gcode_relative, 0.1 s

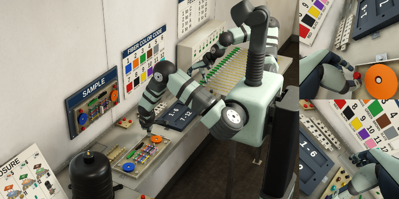R 429 -291 178, 0 1 -100, 100 0 0, 81, tips 13 -10 103, 18 89 104, 3 90 105, -11 90 102. L 506 58 33, 2 -5 -100, -64 77 -5, 13, tips 12 -21 104, 13 -57 106, 5 -36 58, -9 -34 55. Base. Camera -364 1410 1194, 46 -72 -52, -85 -52 -2

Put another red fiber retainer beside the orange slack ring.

T2 G91 G1 X6.6 Y-2.8 Z4.8 A-0.1 B-0.2 C-0.3 S12.8
